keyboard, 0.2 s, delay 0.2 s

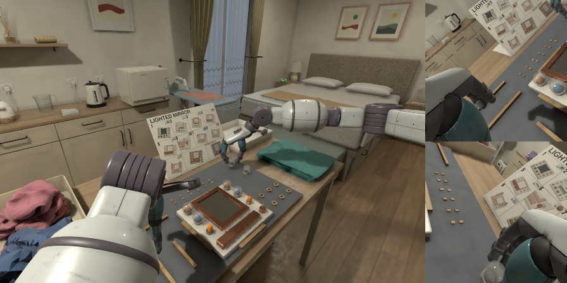R 104 522 884, -3 100 1, -100 -3 8, 30, tips 21 32 153, 34 83 155, 9 82 154. L -146 427 396, 0 100 0, 40 0 -92, 119, tips 21 12 152, 30 -128 154, 6 -128 154. Base. Camera 599, 1 44 90, 100 -2 0

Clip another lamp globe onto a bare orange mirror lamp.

R> a11 r5 s45 q11 x15 thumb 0 6 -2 index 0 -2 0 middle 0 -2 -1 L> x1
